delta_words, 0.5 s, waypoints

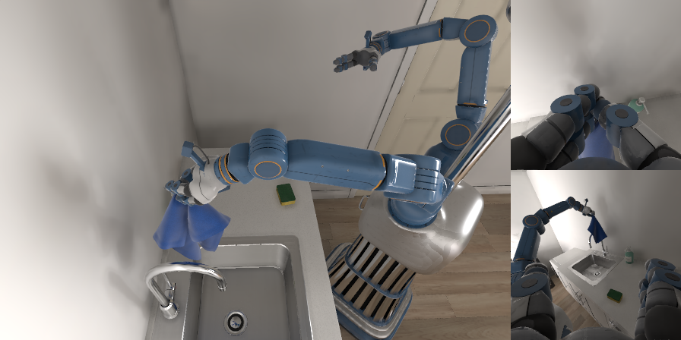R 367 504 980, -66 7 -75, -71 28 65, 115, tips 0 -72 116, 15 70 117, -15 70 117. L -163 466 374, -85 53 7, 9 0 100, 0, tips 0 2 115, 17 -5 118, -20 -8 119. Camera 1919, 0 74 67, 100 0 0

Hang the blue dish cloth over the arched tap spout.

R right 0 L left 11 down 7 near 113 ccw 2 tipleft 10t500493494i498506496m505509495
